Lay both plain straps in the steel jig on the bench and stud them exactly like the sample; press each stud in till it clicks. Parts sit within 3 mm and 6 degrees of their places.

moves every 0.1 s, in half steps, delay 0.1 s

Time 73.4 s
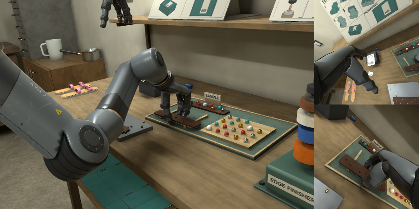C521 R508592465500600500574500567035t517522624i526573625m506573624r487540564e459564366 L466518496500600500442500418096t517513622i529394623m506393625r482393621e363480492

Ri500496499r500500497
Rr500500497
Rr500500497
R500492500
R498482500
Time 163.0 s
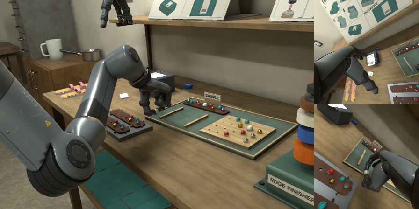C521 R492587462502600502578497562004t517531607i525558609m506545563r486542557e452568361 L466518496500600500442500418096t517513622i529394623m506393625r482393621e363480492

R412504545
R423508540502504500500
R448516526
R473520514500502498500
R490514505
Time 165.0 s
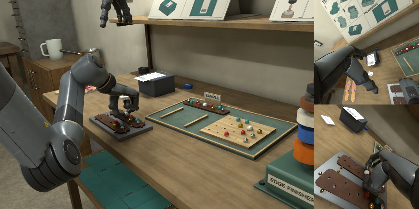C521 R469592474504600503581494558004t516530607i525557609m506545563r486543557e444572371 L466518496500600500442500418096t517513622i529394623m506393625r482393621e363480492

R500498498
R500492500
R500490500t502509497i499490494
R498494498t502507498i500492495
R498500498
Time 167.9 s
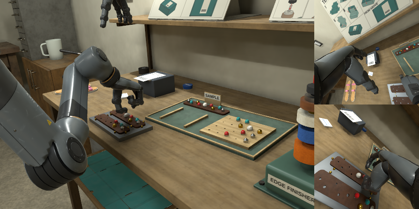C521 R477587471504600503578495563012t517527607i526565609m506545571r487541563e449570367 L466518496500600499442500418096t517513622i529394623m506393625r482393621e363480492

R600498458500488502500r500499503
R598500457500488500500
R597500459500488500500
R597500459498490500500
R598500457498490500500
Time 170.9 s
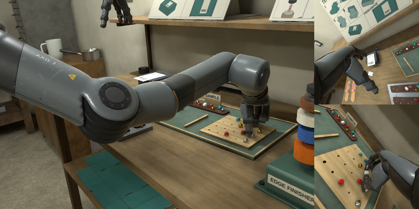C521 R559595436500600500549500587005t517529607i525557609m506544574r487540566e475545364 L466518496500600499442500418096t517513622i529394623m506393625r482393621e363480492

Rt500503499i500498499m500500497r500500497
Rm500500497r500500497
Ri500497499m500500497
Rt501503500m500500497r500501498
R500498500
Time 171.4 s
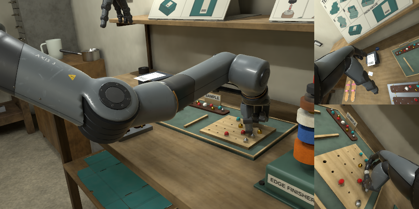C521 R559594436500600500549500587004t517530607i525558609m506544569r487541561e475545364 L466518496500600500442500418096t517513622i529394623m506393625r482393621e363480492

hold
R500498500
R498492500
R498484500
R496474502
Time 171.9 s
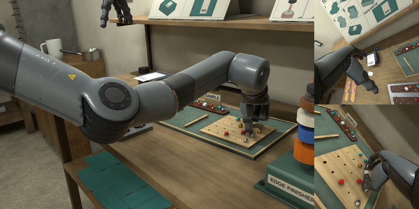C521 R559593436500600500549500587004t517531607i525558609m506544568r487541561e475545364 L466518496500600499442500418096t517513622i529394623m506393625r482393621e363480492

R486466505
R455470513500504500500
R422480522500506500500
R404490527502508500500r500500499
R397496528502512500500t500503499i500496498m500501499
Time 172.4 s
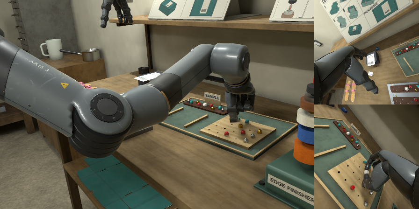C521 R544586440501600500553499585004t517531607i525558609m506544568r487541560e471550355 L466518496500600499442500418096t517513622i529394623m506393625r482393621e363480492

R395500530502512500500t500504499m500501498r500501498
R395502532500510500500i500495497m500500498r500501498
R395502532500512500500t501505498i500494497m500500498r500501498
R395500530502512500500t501506498m500500498r500501498
R395500530502512500500
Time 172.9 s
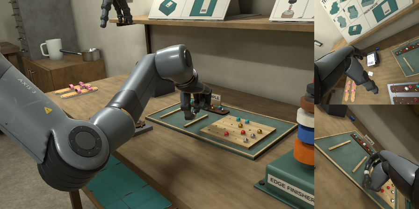C521 R519586448502600501562498578004t517531607i525558609m506544565r487542558e462557350 L466518496500600499442500418096t517513622i529394623m506393625r482393621e363480492

R397500530500510500500
R397500530500510500500
R395500530500512500500
R395500530500512500500e472524520
R397500530500512500500
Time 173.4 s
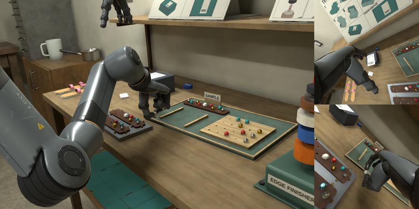C521 R490586456503600502571496571004t517531607i525558609m506544564r486543557e452566353 L466518496500600500442500418096t517513622i529394623m506393625r482393621e363480492

R397500530500512500500
R397500528500510500500
R404502527502510500500
R416508526502512500500
R444516518500510500500
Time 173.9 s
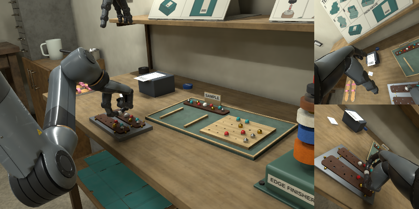C521 R461587464504600503579495561004t517531607i525558609m506544564r486543557e442573363 L466518496500600500442500418096t517513622i529394623m506393625r482393621e363480492

R471522508500506500500
R488516501
hold
R500500500
hold
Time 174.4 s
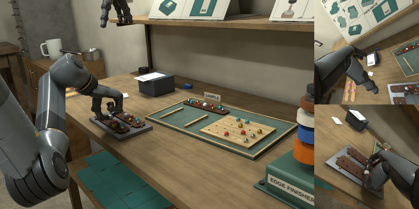C521 R457590465504600503581495559004t517531607i525558609m506544564r486543557e439574364 L466518496500600500442500418096t517513622i529394623m506393625r482393621e363480492

Rt502507498i500492496
R500506502t502509496i499490494
R498512502
R498516502t502511496i499489494m500501499e504498498
R500514500
R500508500
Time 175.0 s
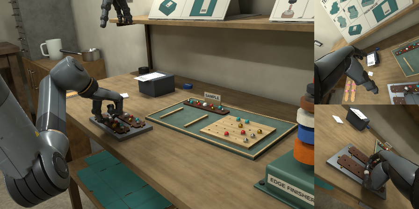C521 R457593466504600503581495559004t517531608i525558610m506545563r486543557e440574363 L466518496500600499442500418096t517513622i529394623m506393625r482393621e363480492

hold
hold
R500506500
R500510500
R500510500
hold
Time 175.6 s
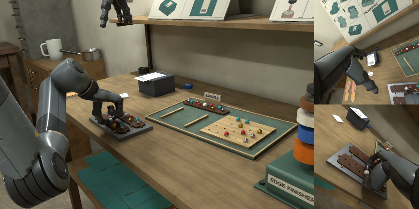C521 R457593466504600504581494559004t516531607i525558610m506545563r486543557e440574363 L466518496500600500442500418096t517513622i529394623m506393625r482393621e363480492

hold
R500504500t501505498i499494497
R500500500t500501500i500499500
R500498500t500499500i500501500
R500496500t500498500i500502500
R500490500t500497500i500503500
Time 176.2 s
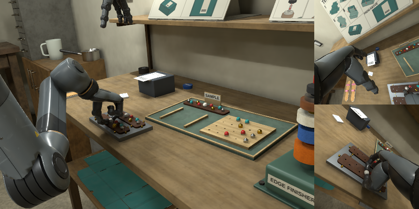C521 R457593466504600503581495559006t516530608i525559610m506545563r486543557e440574363 L466518496500600499442500418096t517513622i529394623m506393625r482393621e363480492

R502482500t500497500i500503500
R508474497t501496500i501506499m500499504r500499504
R521472492t501501500i500503499m500500506r500499505
R550478480498498500500m500500506r500499505
R577488468m500500506r500499505
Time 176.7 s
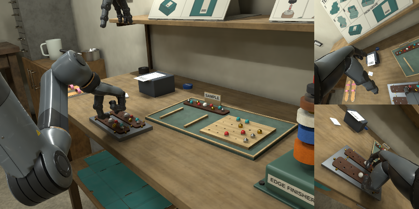C521 R462587463504600503580495559010t517528608i526564609m506545569r487542561e442573363 L466518496500600499442500418096t517513622i529394623m506393625r482393621e363480492

R589494461500496502500m500499505r500499504
R591498461500496502500m500499504r500499504e529480458
R589500461
R589500463500498500500
R589500463498496500500m500500501
